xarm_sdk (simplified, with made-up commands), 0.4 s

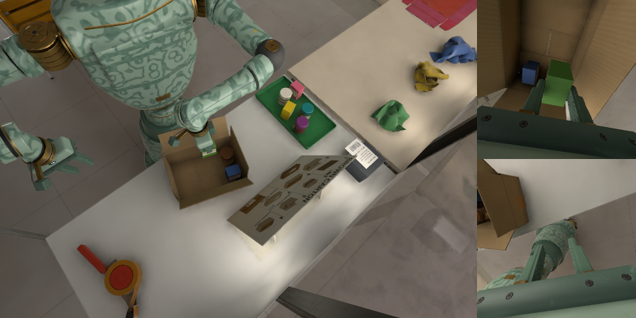R 358 -317 1041, 0 26 -97, -1 -97 -26, 40. L 434 47 962, 3 14 -99, -99 16 -1, 37. Base. Camera 811 -87 1765, -32 23 -92, 50 86 5
right.set_servo_cartesian([357.7, -317.3, 1041.4, -164.9, -0.1, -0.7])
right.set_gripper_position(308)
left.set_servo_cartesian([433.7, 47.2, 961.5, -179.7, 8.1, -99.0])
left.set_gripper_position(285)
base.move(0.0, 0.0, 0.0)

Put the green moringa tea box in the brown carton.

right.set_servo_cartesian([357.7, -317.0, 1041.7, -164.9, -0.1, -0.7])
left.set_servo_cartesian([429.2, 52.4, 883.6, -179.4, 7.8, -98.7])
left.set_gripper_position(277)
